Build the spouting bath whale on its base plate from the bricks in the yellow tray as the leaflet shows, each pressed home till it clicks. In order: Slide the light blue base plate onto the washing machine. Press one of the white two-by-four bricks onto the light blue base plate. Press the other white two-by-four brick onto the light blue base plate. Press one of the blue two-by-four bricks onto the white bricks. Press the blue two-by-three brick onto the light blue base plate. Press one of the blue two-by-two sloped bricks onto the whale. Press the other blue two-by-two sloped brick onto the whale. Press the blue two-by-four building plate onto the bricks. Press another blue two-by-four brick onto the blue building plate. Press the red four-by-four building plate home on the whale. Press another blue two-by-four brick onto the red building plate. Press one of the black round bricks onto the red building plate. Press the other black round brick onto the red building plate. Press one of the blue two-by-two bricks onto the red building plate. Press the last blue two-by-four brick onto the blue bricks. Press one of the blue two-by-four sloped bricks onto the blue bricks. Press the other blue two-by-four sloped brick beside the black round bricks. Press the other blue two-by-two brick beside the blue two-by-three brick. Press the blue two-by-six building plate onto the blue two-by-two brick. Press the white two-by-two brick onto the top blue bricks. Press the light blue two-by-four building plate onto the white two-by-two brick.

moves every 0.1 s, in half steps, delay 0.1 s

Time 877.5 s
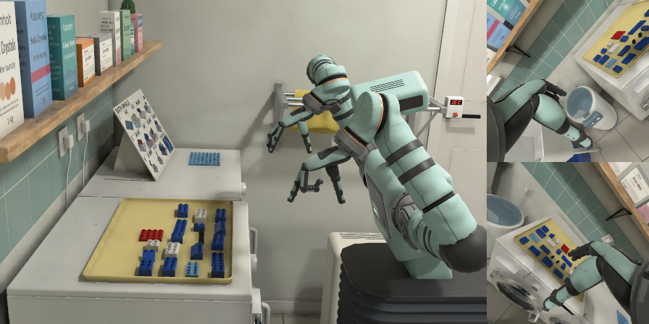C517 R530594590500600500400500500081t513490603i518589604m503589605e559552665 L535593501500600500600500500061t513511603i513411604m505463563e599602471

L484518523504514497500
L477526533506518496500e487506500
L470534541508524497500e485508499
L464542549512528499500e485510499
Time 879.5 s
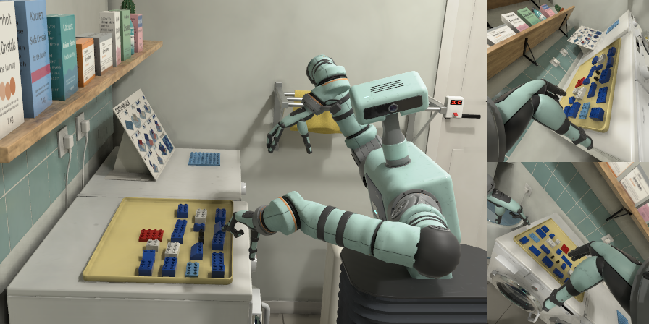C517 R530594590500600500400500500081t513490603i518589604m503589605e559552665 L498636540473592527566539435061t513511603i513411604m505463563e586605472

hold
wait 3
L504494502
L505494503
hold
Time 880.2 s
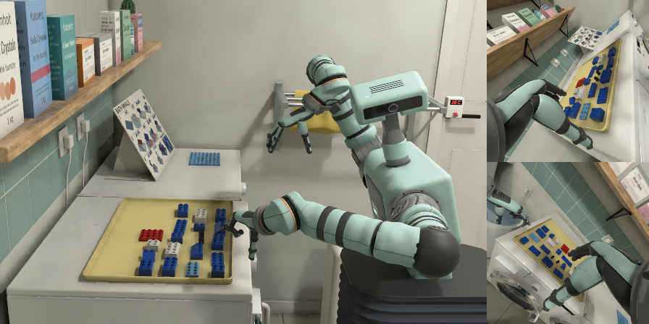C517 R530594590500600500400500500081t513490603i518589604m503589605e559552665 L498636540472592528566539436061t513511603i513411604m505463563e586605472

L504496502
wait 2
R502500501
R505504496497498496500
R505510489493496492500
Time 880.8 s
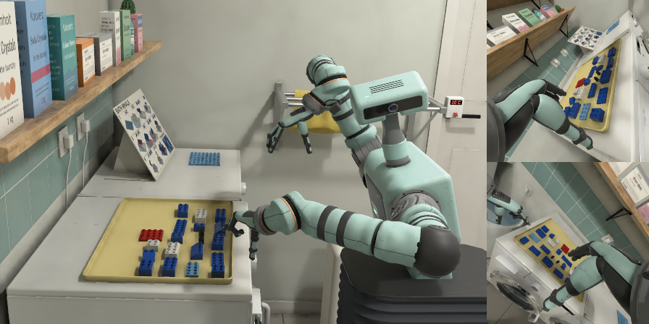C517 R530594590500600500400500500081t513490603i518589604m503589605e559553665 L498636540472592527566539436061t513511603i513411604m505463563e586605472

R507518481489494490500e482512500
R514524473485492486500e479514498
R520528465480490478500e471522499
R524532458473488473500e464530500
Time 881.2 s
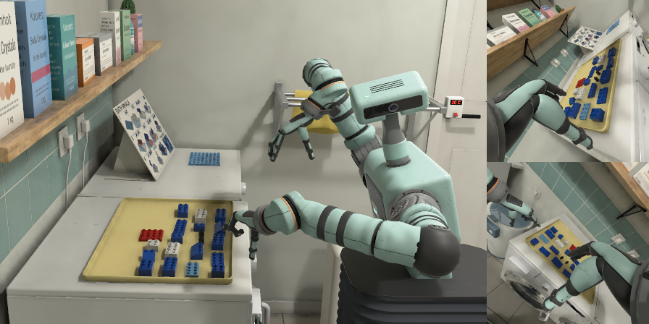C517 R532598585508599493400508495081t513490603i518589604m503589605e556555665 L498636540472592528566539436061t513511603i513411604m505463563e586605472

R529534452470488467500e457538501
R539530446464490461500e453544499
R548522441457494453500e452550502
R553510440452498444500e451556504
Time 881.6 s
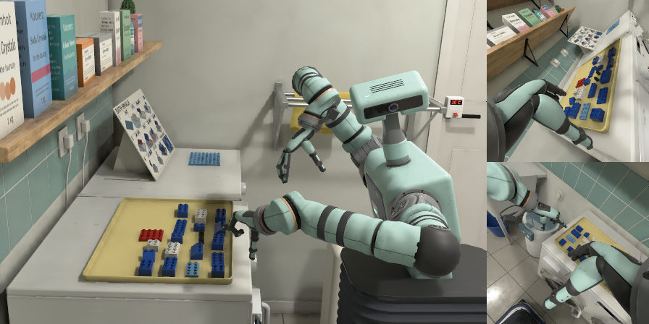C517 R539606573533590473406529482081t513490603i518589604m503590605e548562664 L498636540472592527566539436061t513511603i513411604m505463563e586605472

R555496440448500435500e448566505
R552478441443504426500e446576509
R544454448440512415500e449582508
R528428458440518402500e452590511
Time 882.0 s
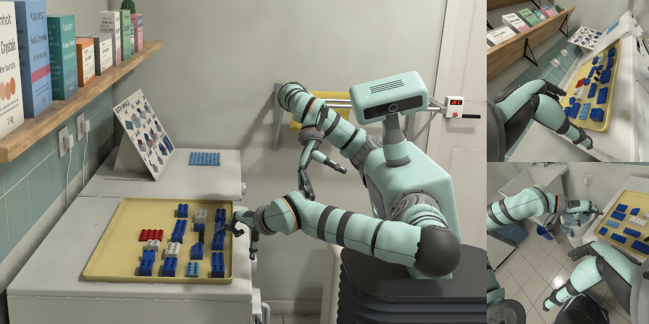C517 R552604558568549445428560465081t513490603i518589604m503590605e537575665 L498636540472592527566539436061t513511603i513411604m505463563e586605472

R502402474441524387500e456596516
R465382493444530373500e462600517
R427382515452530365500e472590519
R402392533462524364500
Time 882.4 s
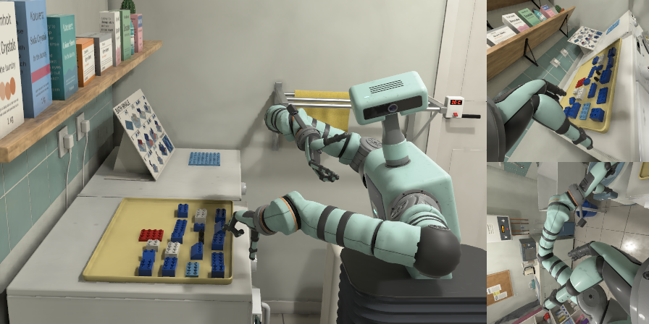C517 R551582551560463429481580443081t513490603i518589604m503590605e529593668 L498636540472592527566539436061t513511603i513411604m505463563e586605472

R387412546470518366500
R379432553474512366500
R376454558476506367500
R379476562479500366500e497546519
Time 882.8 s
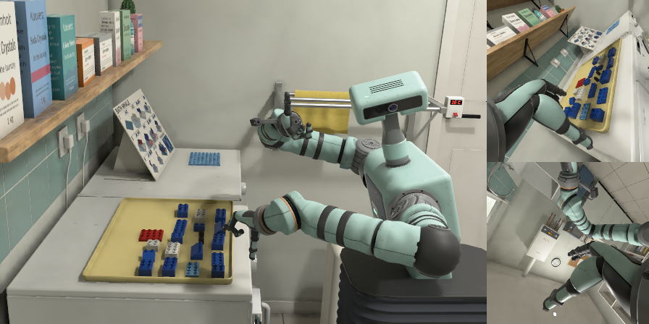C517 R525561560483423439543550425081t513490603i518589604m503590605e526606673 L498636540472592528566539436061t513511603i513411604m505463563e586605472

R389500564479494366500
R406518562479490368500
R424526558479484373500e503534521
R448530554479478377500e503534517
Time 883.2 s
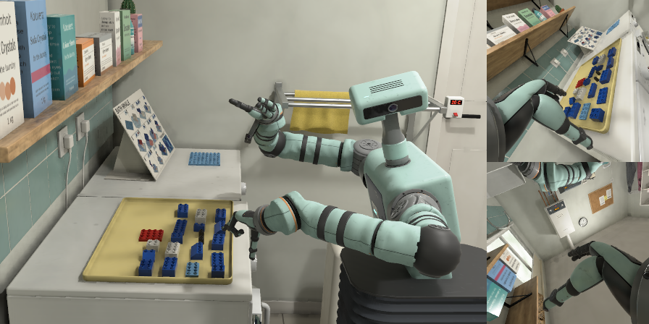C517 R498562573423466445563480425081t513490603i518589604m503590605e526613678 L498636540472592528566539436061t513511603i513411604m505463563e586605472

R472526551479472382500e504528518
R489518553478468388500e507522522
R497510563480468393500e507522526
R484510597486476399500e510528532
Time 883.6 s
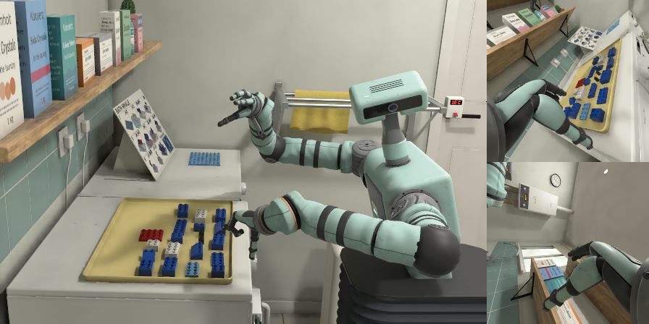C517 R490570584434527430529423443081t513490603i518589604m503590605e527620683 L498636540472592528566539436061t513511603i513411604m505463563e586605472

R455520637497494418500e514538534
R432538665512514446500e518540536
R423562678524528465500e519540534
R424578685532536476500e519538530
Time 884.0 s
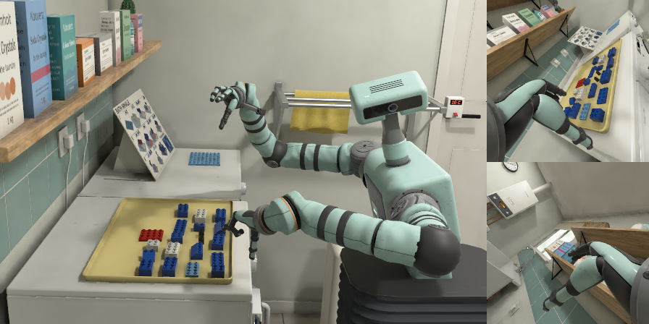C517 R481577611464557426481418447081t513490603i518589604m503590605e531627691 L498636540472592528566539436061t513511603i513411604m505463563e586605472

R435588689536538478500e519534528
R451598688535538475500e521530529
R470602687536536473500e520528526
R490600679534532473500e520524523
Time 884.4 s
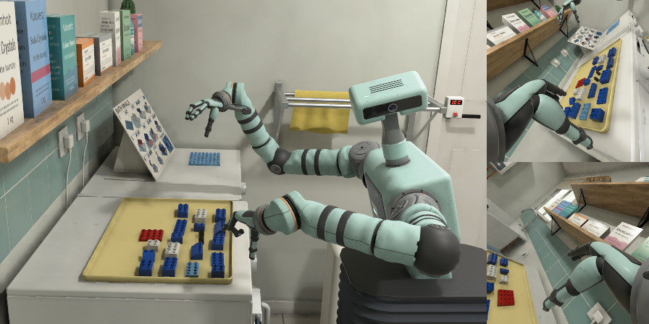C517 R467597653461578452451438439081t513490603i518589604m503590605e536636698 L498636540472592528566539436061t513511603i513411604m505463563e586605472

R507598667531528471500e520522522
R520594654529524470500e520518519
R530588639526520471500e518516518
R538580625523518472500e517514515
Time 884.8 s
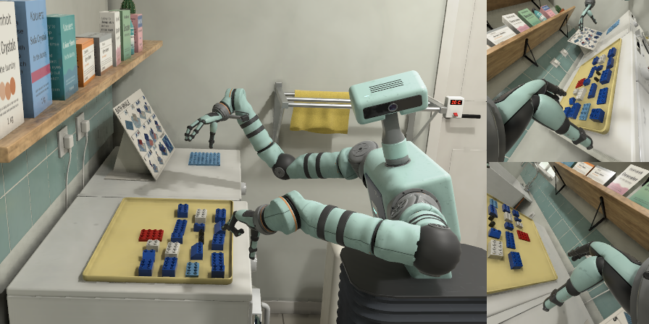C517 R467620691472593477428464441081t513490603i518589604m503590605e541642704 L498636540472592527566539435061t513511603i513411604m505463563e586605472

R541572609522516475500e513514514
R540560592518512478500e512512511
R539550578515510479500e509508509
R535540563514508482500e508506506
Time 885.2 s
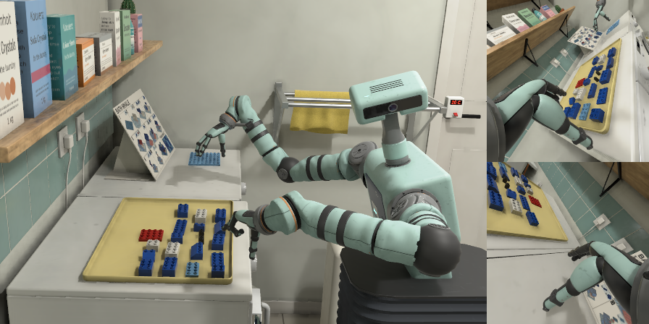C517 R476637716489599492417486446081t513490603i518589604m503590605e545645708 L498636540472592527566539435061t513511603i513411604m505463563e586605472

R530530547511506488500e505504503
R522520531509504491500e503502499
R513510518505502494500
R508502506
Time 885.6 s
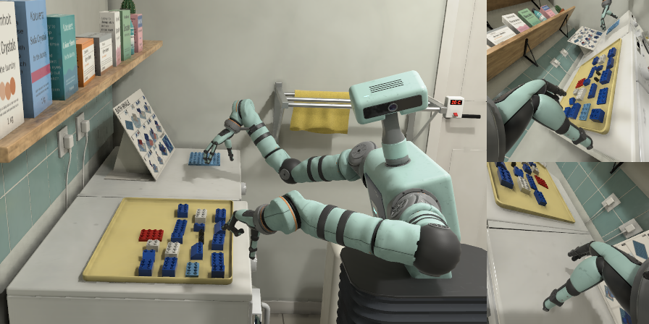C517 R482645727498600499414498449081t513490603i518589604m503590605e547647709 L498636540472592527566539435061t513511603i513411604m505463563e586605472

hold
R503496499
hold
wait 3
R505494498
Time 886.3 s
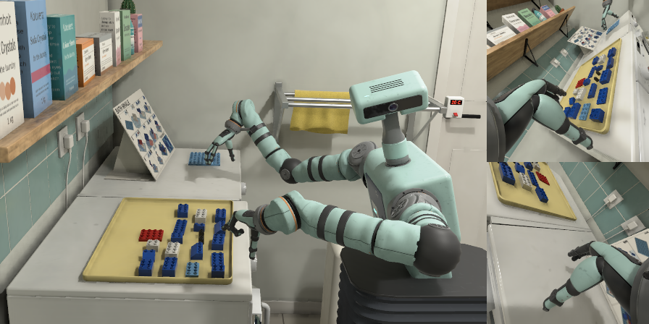C517 R483646728500600500414500450081t513490603i518589604m503590605e547647710 L498636540472592527566539435061t513511603i513411604m505463563e586605472

R505492498
hold
hold
hold
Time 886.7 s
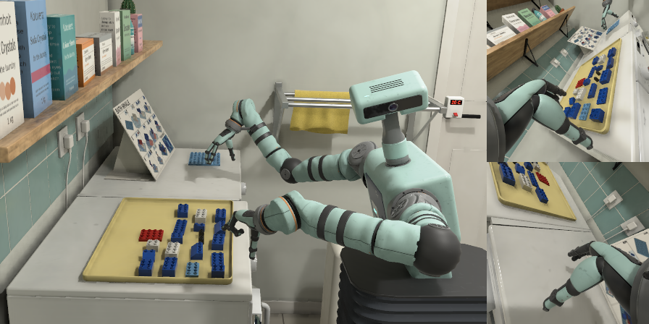C517 R483645728500600500414500450081t513490603i518589604m503590605e548647710 L498636540472592527566539435061t513511603i513411604m505463563e586605472

B501497500
B503488500
B505477500
B508466500
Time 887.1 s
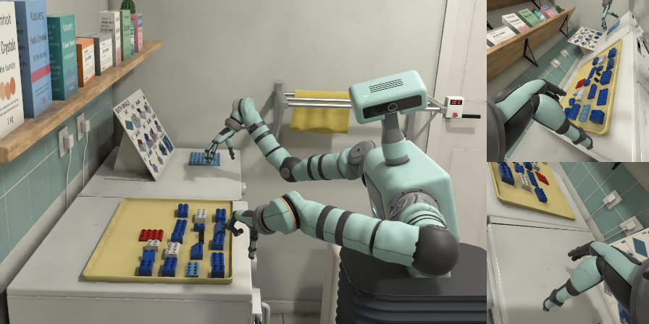C517 R483644730500600501414500450081t513490603i518589604m503590605e547647712 L497636542472592528566539436061t513511603i513411604m505463563e585605475

B511456500
B512448501
B513443501
B514440500
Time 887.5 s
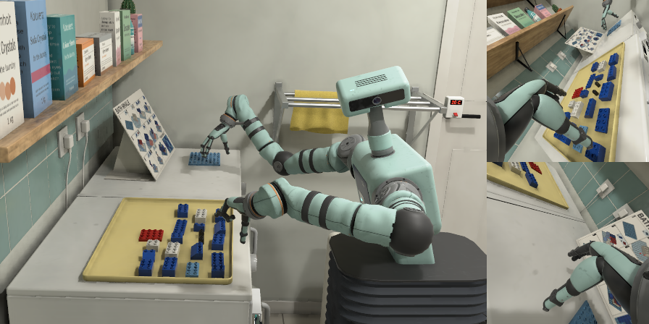C517 R477645752500600500414500449081t513490603i518589604m503590605e542647731 L492636564472592527566539436061t513511603i513411604m505463563e581605493

B514439500
B514440500
B514443500
B512449500
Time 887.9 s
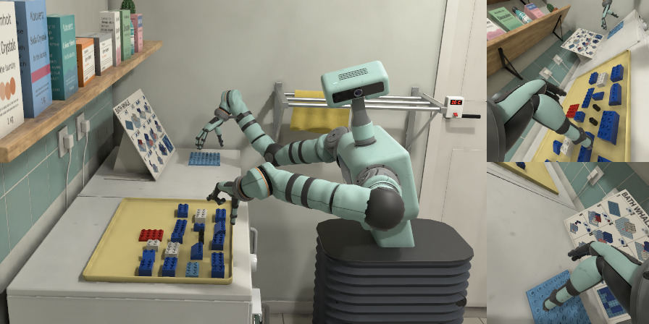C517 R471645779500600500414500449081t513490603i518589604m503590605e536647757 L486636591472592527566539436061t513511603i513411604m505463563e575605520

B510457500
B508466500
B505477500
B502489500
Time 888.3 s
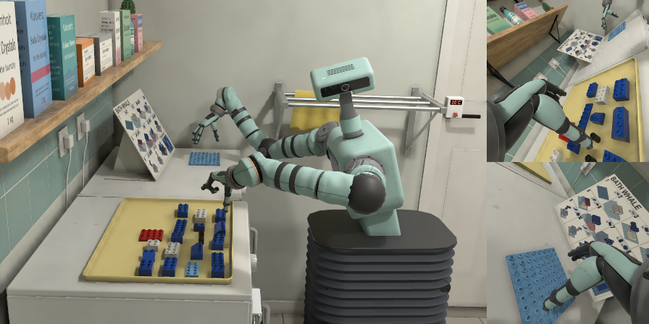C517 R466646797500600500414500449081t513490603i518589604m503590605e531647777 L481636609472592527566539435061t513511603i513411604m505463563e570605539

hold
hold
hold
hold
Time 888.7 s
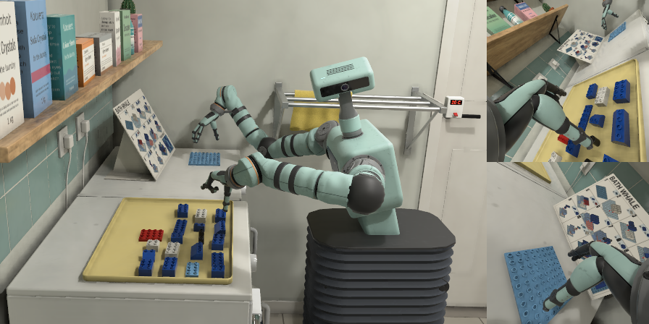C517 R466645797500600500414500449081t513490603i518589604m503590605e531647780 L481636609472592528566539436061t513511603i513411604m505463563e570605542

hold
hold
hold
R514526487t500501500i500499500m500499500e519530503
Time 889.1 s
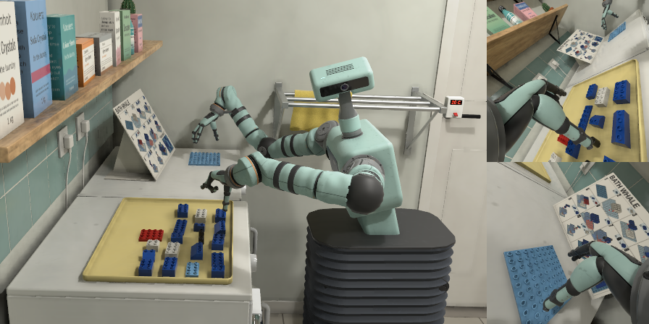C517 R466645798500600500414500449081t513490603i518589604m503590605e531647780 L481636610472592527566539436061t513511603i513411604m505463563e569605542

R520558479t500506501i500494501m500493500e538556508
R514562487t500511501i500489501m500488500e534550504
R506550496t500514501i500487501m500488500
R503526499t500505501i500497501m500499500
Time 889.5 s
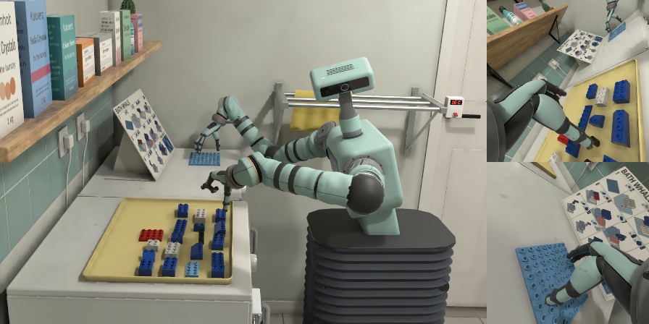C517 R469657795500600500414500449071t513497604i518580605m503581605e537656781 L481636610472592527566539436061t513511603i513411604m505463563e569605542

R503506499t500517500i500490500m500496500
Rt500503500i500497500m500496500
R503496499t500501499i500499499m500495500
Rt500501500i500499500
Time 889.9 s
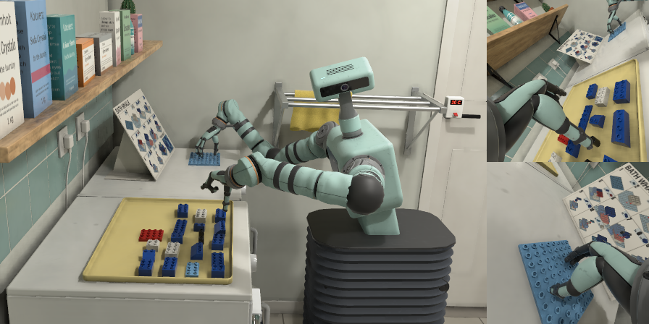C517 R469659795500600500414500449053t513509605i518572606m504576605e538658780 L481636610472592527566539436061t513511603i513411604m505463563e569605542

R503498499t500497500i500501500m500499500
R504502497m500499500
R505502487
R506502471
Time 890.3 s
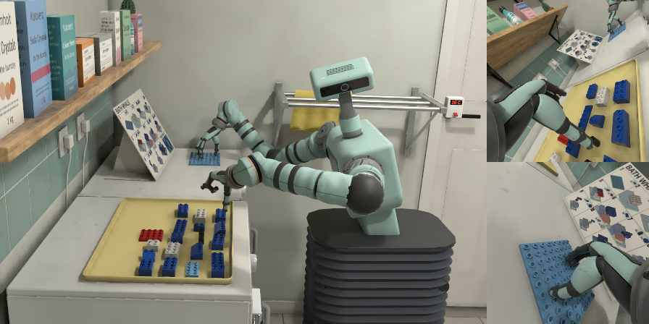C517 R469660794500600500414500449056t513506605i518574606m504574605e538658780 L481636610472592527566539436061t513511603i513411604m505463563e569605542

R507502459500502500500
R508500453
R511500447500502500500
R511500443
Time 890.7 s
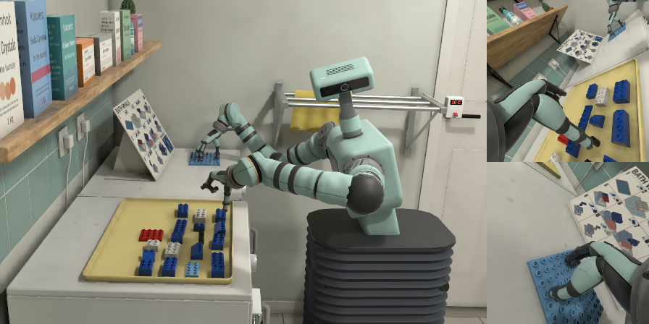C517 R470661785500600501413500450056t513505605i518574606m504574605e540662779 L481636610472592527566539436061t513511603i513411604m505463563e569605542

R511500438498502499500
R511500434498502499500t500501500m500499500
R512500428498502499500t501510500i500494500m500496500
R512500423497504501500t501512500
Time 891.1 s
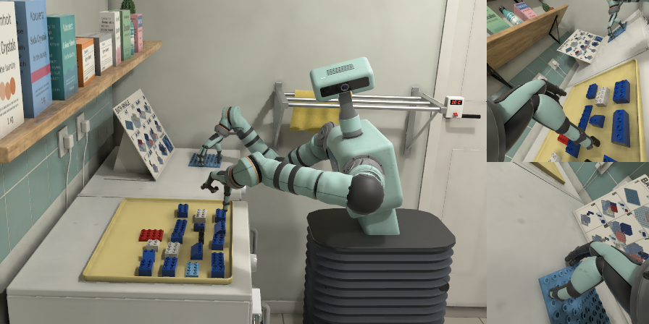C517 R472661771500600501412500452056t512505605i518574606m503573605e543667778 L481636610472592527566539436061t513511603i513411604m505463563e569605542

R514502420t501512499i500493499m500496499
R513502417498502499500t500494500i500504500m500503500
R513502417498504499500t501489500
R513500417t501486500
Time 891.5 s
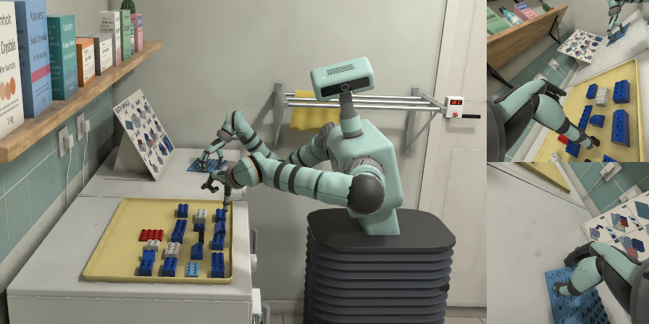C517 R475661752500600501411501455046t511512605i518570606m504571605e544669776 L481636609472592527566539436061t513511603i513411604m505463563e569605542

R513502417497502501500t502490499m500501500
R513502417499504502500t503495499
R514500415
R512500414497502501500t504501500
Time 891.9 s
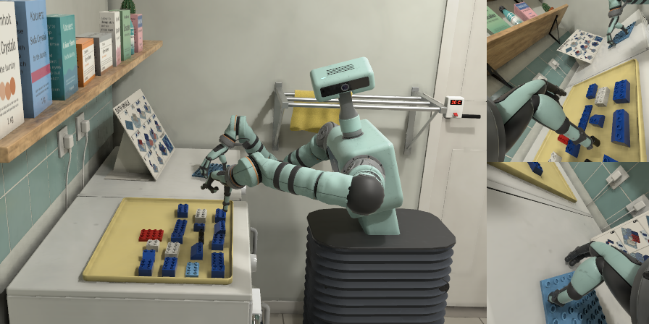C517 R478662734500600501410501457061t511499604i518574606m503574605e542669774 L481636609472592527566539436061t513511603i513411604m505463563e569605542

R513500417497504501500t503502501
R513500421497504501500t503503501
R512500428497502501500t503504501
R510502431497502501500t503506501
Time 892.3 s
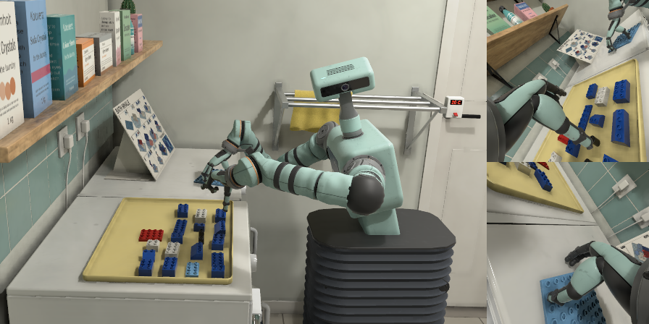C517 R480662716500600501409501459061t512500604i518574606m503574605e536667769 L481636609472592527566539436061t513511603i513411604m505463563e569605542

R510502436497502501500t503506501
R509500442499502502500t504507501
R508500445499502502500
R508502450497502501500t504506500
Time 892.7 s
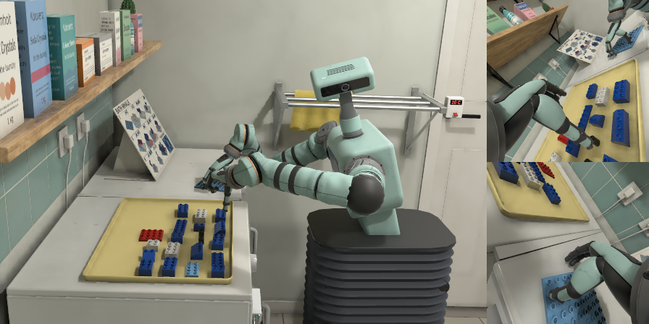C517 R482662702500600501408501460057t512503604i518574606m503574605e530664763 L481636609472592527566539436061t513511603i513411604m505463563e569605542

R507502461
R506500471499502502500
R503500486
hold
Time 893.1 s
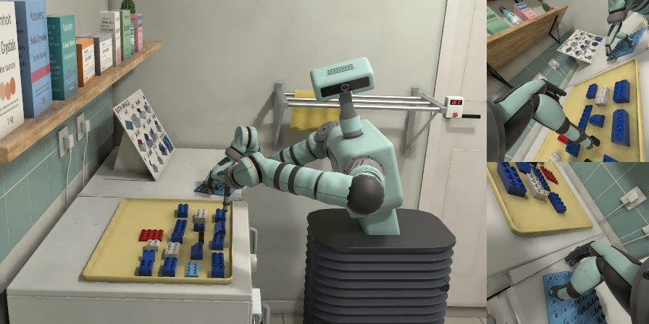C517 R483662694501600501408501462054t513507604i518574606m503574605e526663757 L481636609472592527566539436061t513511603i513411604m505463563e569605542

hold
Rt502501501
R501494503
R501484512499504502500t502500501
R499474529499506502500
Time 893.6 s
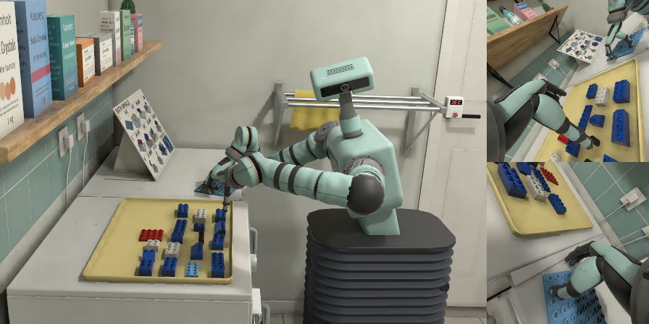C517 R484661694501600501408501462053t514508605i518574606m503574605e525662757 L481636609472592527566539436061t513511603i513411604m505463563e569605542

R499480564497512501500t499498500
R498492593497516501500e536508557
R499504578499514502500t498498499
R500512545500510500500
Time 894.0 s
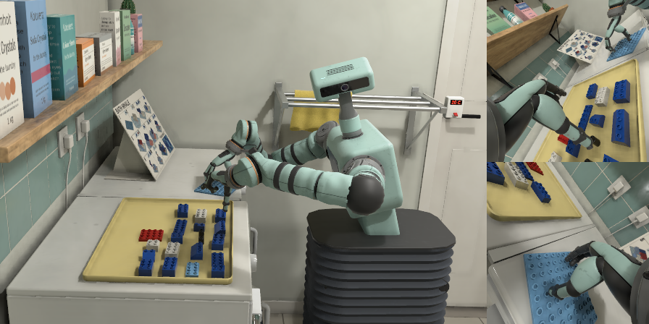C517 R483658708500600499404499471055t514506605i518574606m503574605e529661766 L481636609472592527566539436061t513511603i513411604m505463563e569605542

R499510520
hold
hold
R504496502
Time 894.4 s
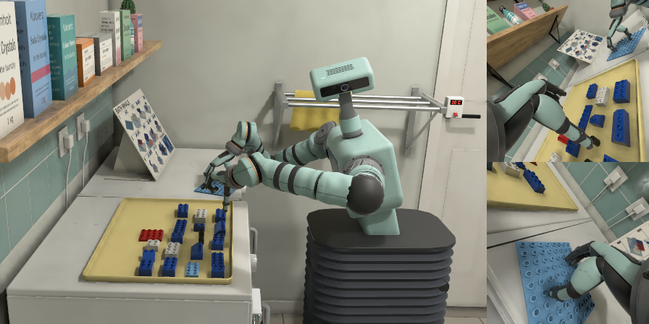C517 R482661712500600499404500473056t513505604i518574606m503574605e533663770 L481636609472592527566539436061t513511603i513411604m505463563e569605542

hold
R502500501
hold
R502500501
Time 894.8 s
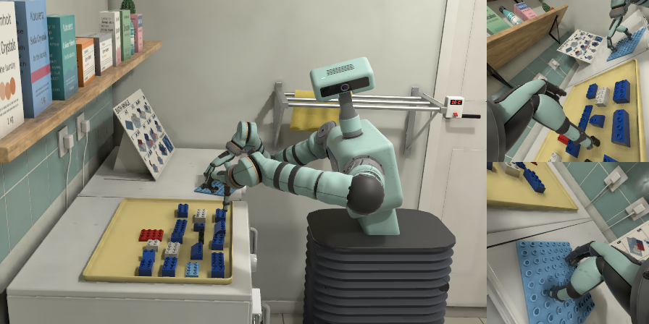C517 R482661712500600499404500473056t513505604i518574606m503574605e533663770 L481636609472592527566539436061t513511603i513411604m505463563e569605542

R502500501
R501500494499496502500
R499500484499492502500i500500499
R497500476500490500500
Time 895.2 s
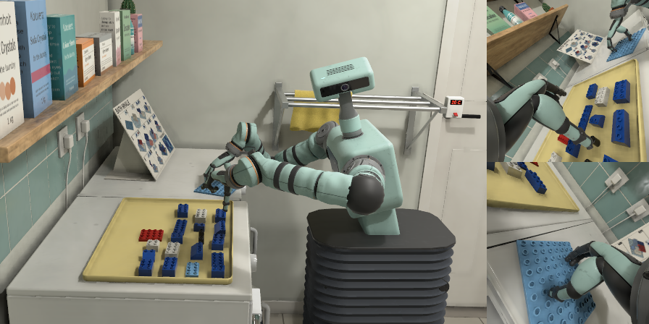C517 R482661711499600499404499472056t513505604i518574606m503574605e533664769 L481636609472592527566539436061t513511603i513411604m505463563e569605542

R496500469500488500500
R495500466500486500500
R496500464500484500500
R495502466500484500500
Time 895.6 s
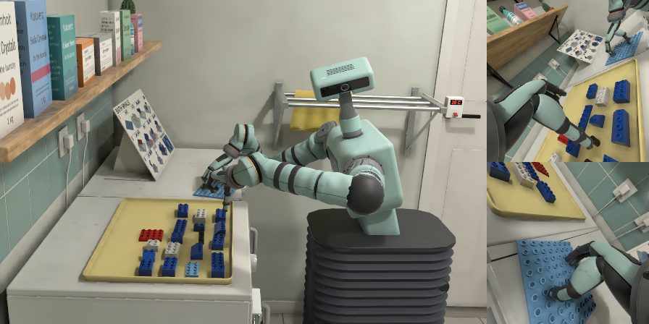C517 R481662704499600499407499462056t513505604i517573605m503573605e530664764 L481636609472592527566539436061t513511603i513411604m505463563e569605542

R496502469500486500500
R498502474500490500500t499501501i501501501
R499502479500492500500
R501502489
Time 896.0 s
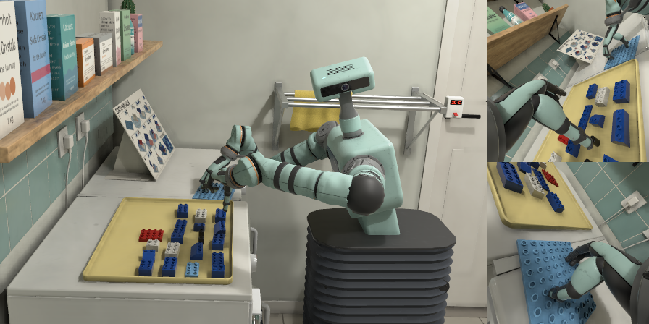C517 R480662697499600499411499454056t513504604i517573605m503573605e528664759 L481636609472592527566539436061t513511603i513411604m505463563e569605542

hold
Rt500501500
hold
R502498501t500497500i502506500m500504500 L500498504498498499500t500498501i500502501
R502480501m500505500 L495500522496490495500t500492501i500508501
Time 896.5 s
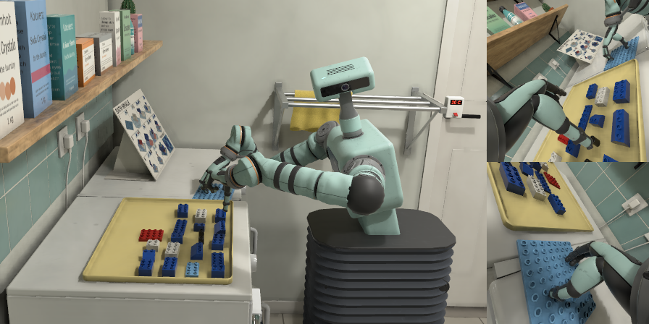C517 R479662696499600499412499453056t512505605i517573606m503574605e527664758 L481636609472592527566539436061t513511603i513411604m505463563e569605542

R500456504t500496499i502507499 L486504545492478489500t500488501i500511501
R492432529500498500500t500498499i500502499m500501500e478454518 L477510562488464485500t500488501i500511501
R483424559i499499500e486450531 L473514576487454482500i500512500
R475438588498498499500e501462543 L470516577488448480500t500494499i500511500
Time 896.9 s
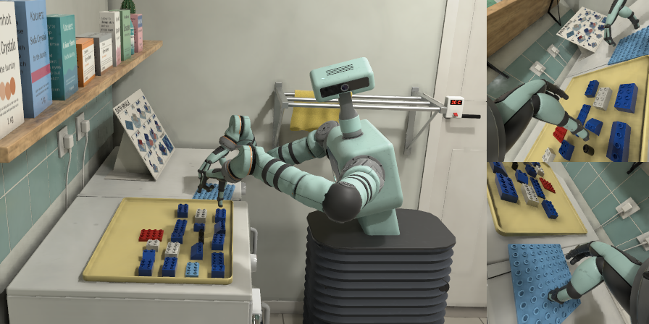C517 R478651700499600500412499452065t512501604i519579605m503578605e524657760 L477639619478596516581527448043t513498606i513423605m505463563e558611544

R468458607t501500500e513480545 L472522573489448478500t500497498i500504500
R466472615500498500500e519492539 L475532566489448477500t500493499i500504500
R465480617e520496531 L481540555492450476500t500498500i500505500
R466486615e517496524 L488546537496462482500t500486499i501519497m501500498
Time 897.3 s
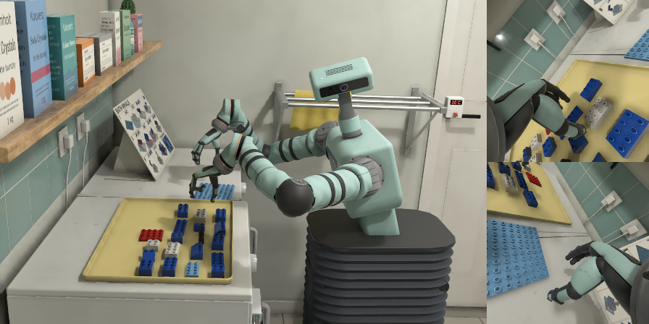C517 R470643724500600499413499451064t513501604i518578605m503578605e526652771 L471646634492600502598508483032t513492604i513432605m505463563e532615560

R464490614503498499500e512496517 L495546518497476489500t500498500i500501500m501500500
R464496614e505494512 L500528504498488495500t500491499i500505499m500500499
R464500614e501492507 Lt500502500i499491501m500500501
R464504614502500501500e495488502 Lt500502500
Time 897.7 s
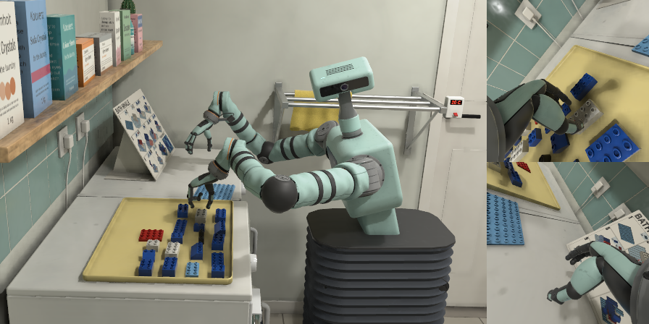C517 R462642750501600499414500449064t513501604i518578605m503578605e529650776 L470653638500600500600500499021t513485604i513440605m505463562e524616569

R466510611e490484497
R472520595504500500500e489486495
R478526574504498500500 L503498499
R489518539
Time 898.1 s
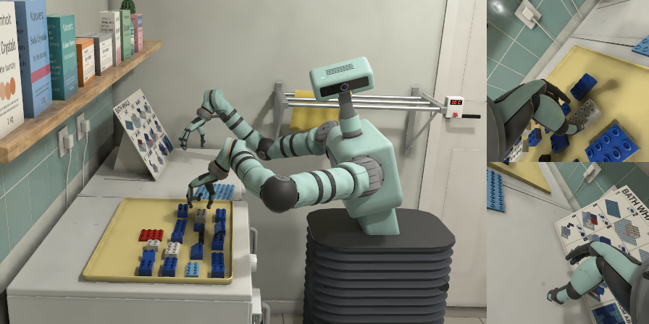C517 R454645773501600499414500449064t513501604i518578605m503578605e528647777 L470653638499600500600501499026t513487604i513434605m505463562e524616569

R497504510
hold
hold
R504498497
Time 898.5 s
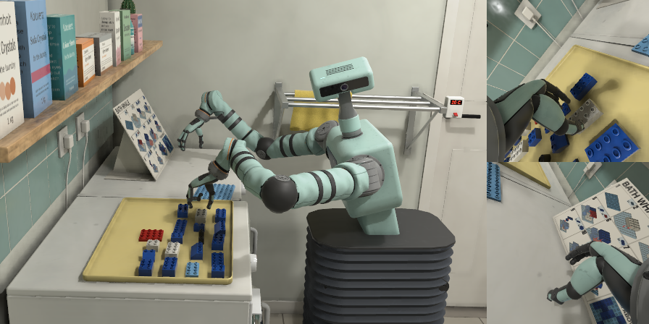C517 R453647776501600500414500448064t513501604i518578605m503578605e528646777 L470653638499600500600501499027t513487604i513434605m505463562e524616569

hold
hold
L502498496
hold
